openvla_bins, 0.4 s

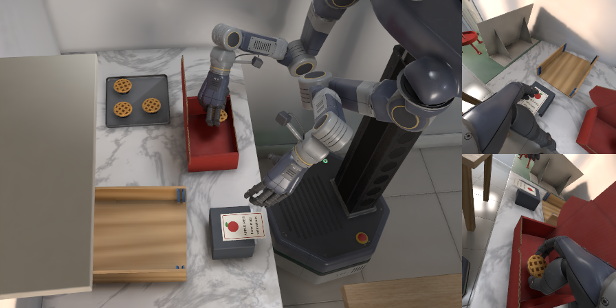R -37 -118 1548, 0 56 83, -35 78 -53, 44, tips 15 18 124, 23 77 125, 6 78 125, -10 41 59, -21 41 53. L 74 56 1285, -39 10 91, 48 -83 29, 96, tips 15 12 123, 21 -106 124, 4 -106 125, -13 -107 122, -28 -104 102. Base. Camera 1321, 6 -54 -84

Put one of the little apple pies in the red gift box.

126 147 158 128 128 128 77 127 128 128 128 128 128 128 128 128 128 128 128 128 128 128 128 128 128 128 128 128 255 128 128 128 128 128 128 128 128 128 128 128 128 128 128 128 128 128 128
